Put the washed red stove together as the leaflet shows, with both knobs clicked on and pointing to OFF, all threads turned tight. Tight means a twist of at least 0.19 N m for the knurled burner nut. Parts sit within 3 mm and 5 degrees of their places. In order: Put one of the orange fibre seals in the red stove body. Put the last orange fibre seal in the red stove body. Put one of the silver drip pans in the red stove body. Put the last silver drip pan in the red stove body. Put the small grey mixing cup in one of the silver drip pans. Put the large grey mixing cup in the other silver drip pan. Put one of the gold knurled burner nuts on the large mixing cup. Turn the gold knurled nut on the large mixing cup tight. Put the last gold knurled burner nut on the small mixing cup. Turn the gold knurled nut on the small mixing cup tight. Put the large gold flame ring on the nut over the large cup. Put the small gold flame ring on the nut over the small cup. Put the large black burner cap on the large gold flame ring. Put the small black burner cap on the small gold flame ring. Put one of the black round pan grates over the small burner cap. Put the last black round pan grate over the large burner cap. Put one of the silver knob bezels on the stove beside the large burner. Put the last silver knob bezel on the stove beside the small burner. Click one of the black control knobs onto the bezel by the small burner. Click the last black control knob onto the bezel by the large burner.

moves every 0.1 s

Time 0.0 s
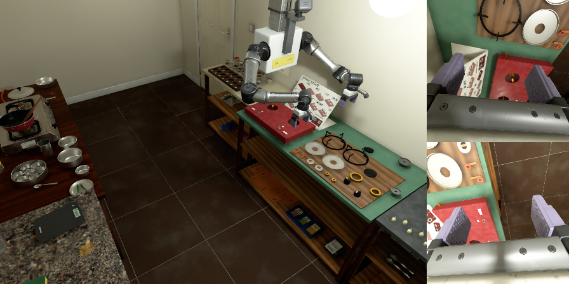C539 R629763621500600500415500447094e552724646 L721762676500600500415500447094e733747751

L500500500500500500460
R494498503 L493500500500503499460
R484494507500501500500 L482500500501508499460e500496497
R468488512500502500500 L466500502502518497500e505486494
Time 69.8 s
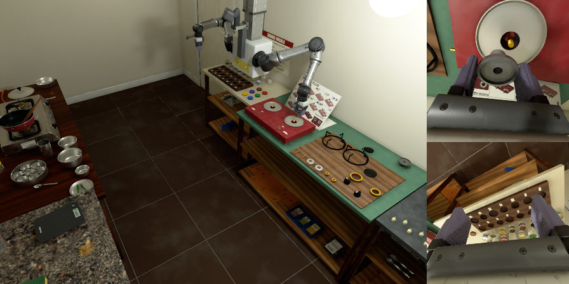C539 R460761923500600500474500596094e525715972 L656805716500600500446500584058e678694761

B500480497
B501487498
hold
hold
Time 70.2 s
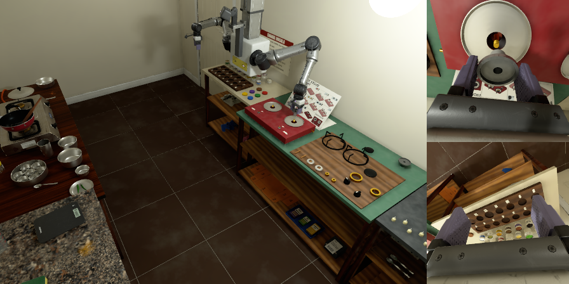C539 R457761928500600500474500597094e523715978 L651805720500600500447500585058e674694765

hold
hold
hold
hold
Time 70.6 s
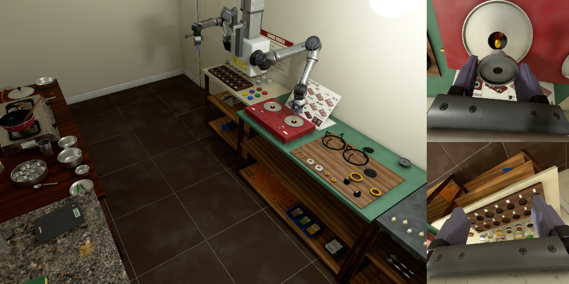C539 R458761928500600500474500597094e523715977 L652805720500600500447500585058e674694765

hold
L501509499e496500486
L500519500501500500500e492501473
L500524500501500499500e489503466
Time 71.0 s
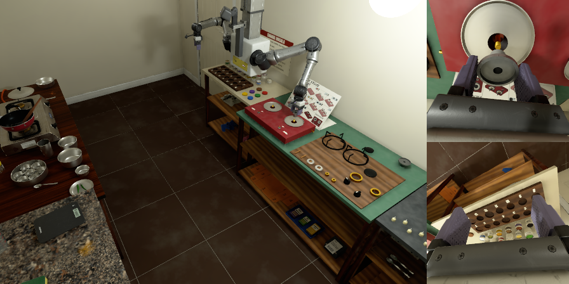C539 R458761928500600500474500597094e523714977 L652808720500600500447500585058e673694760

L500524500e489505467
L501522500e494509475
L500520500
L500523500
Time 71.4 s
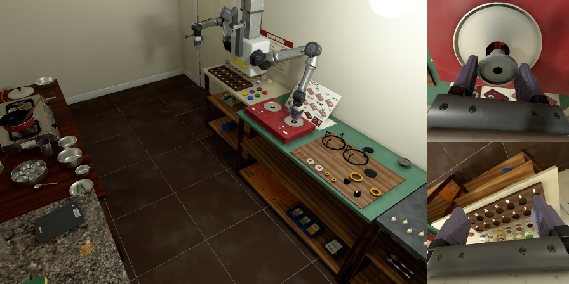C539 R458761928500600500474500597094e523714977 L652818720500600501447500585058e670698749

L500526500
L500522500
L500515500
L500507500
